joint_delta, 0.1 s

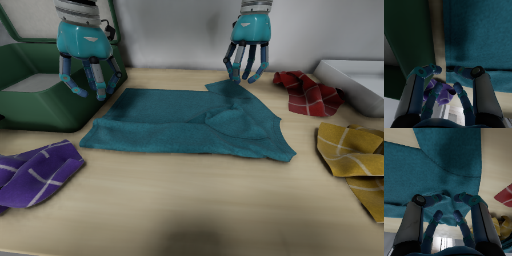R joints 74 43 -74 82 -88 87 9, 487 -191 892, -16 2 -99, -72 -69 11, 35, tips 0 -24 123, 24 0 123, 0 24 123, -24 0 123. L joints 78 36 -79 86 -97 94 9, 471 166 890, -7 23 -97, 53 -82 -23, 36, tips 0 25 123, 25 0 123, 0 -24 123, -25 0 123. Torso joints 458. Base. Head -8 45. Camera 157 -11 1053, 70 -10 -71, -14 -99 0

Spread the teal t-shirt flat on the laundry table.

R522512505514490505445501t500500500i500500500m500500500r499500500 L511514528495515486480501t500500500i500500500m500500500r500500500 B500500500
